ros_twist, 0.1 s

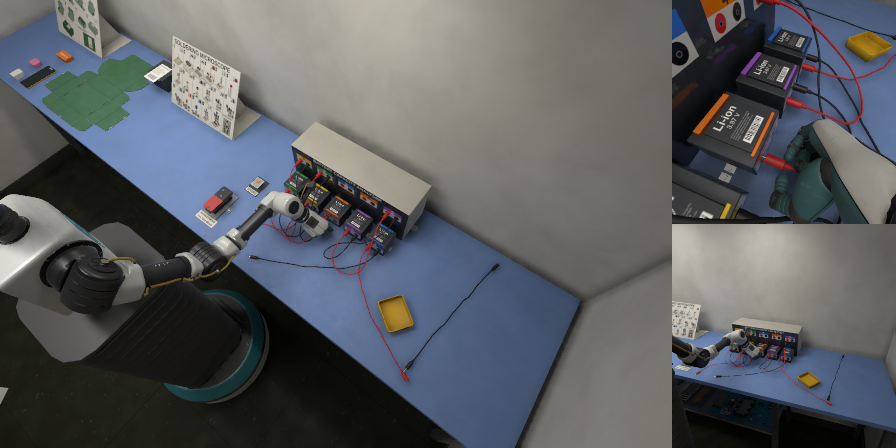R 615 -300 22, 41 24 -88, 0 -97 -26, 8, tips 17 30 106, 18 64 108, 7 43 74, -10 40 66, -21 39 60. Base. Camera 139 -772 1207, 37 31 -87, 61 -79 -3

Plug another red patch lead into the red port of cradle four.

twist: {linear: {x: 0.000, y: 0.000, z: 0.000}, angular: {x: 0.00, y: 0.00, z: 0.00}}
gripper: {position: 0.002}
thumb: {thumb_x: 0.000, thumb_y: 0.000, thumb_z: 0.000}
index: {index_x: 0.000, index_y: 0.000, index_z: 0.000}
middle: {middle_x: 0.000, middle_y: 0.000, middle_z: 0.000}
ring: {ring_x: 0.000, ring_y: 0.000, ring_z: 0.000}
little: {little_x: 0.000, little_y: 0.000, little_z: 0.000}
cmd_vel: {linear: {x: 0.000, y: 0.000}, angular: {z: 0.00}}
